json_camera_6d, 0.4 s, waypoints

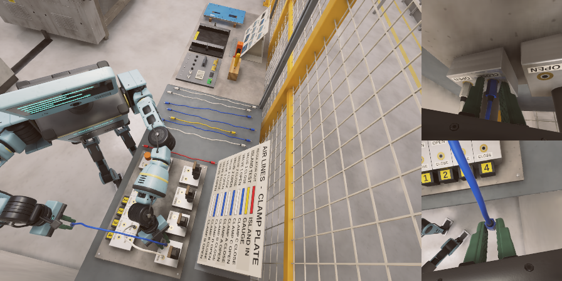R -550 327 794, 20 55 81, -14 84 -53, 14. L -200 441 873, 31 80 51, 73 -54 42, 24. Base. Camera 1062, 11 -51 -85
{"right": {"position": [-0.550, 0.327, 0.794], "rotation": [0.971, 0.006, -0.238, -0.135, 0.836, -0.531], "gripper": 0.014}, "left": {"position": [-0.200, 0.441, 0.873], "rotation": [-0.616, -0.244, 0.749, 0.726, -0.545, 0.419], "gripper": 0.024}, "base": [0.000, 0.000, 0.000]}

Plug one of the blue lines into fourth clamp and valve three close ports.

{"right": {"position": [-0.519, 0.319, 0.809], "rotation": [0.936, -0.034, -0.349, -0.167, 0.832, -0.530], "gripper": 0.000}, "left": {"position": [-0.230, 0.395, 0.864], "rotation": [-0.612, -0.256, 0.748, 0.733, -0.538, 0.416], "gripper": 0.027}, "base": [0.000, 0.000, 0.001]}
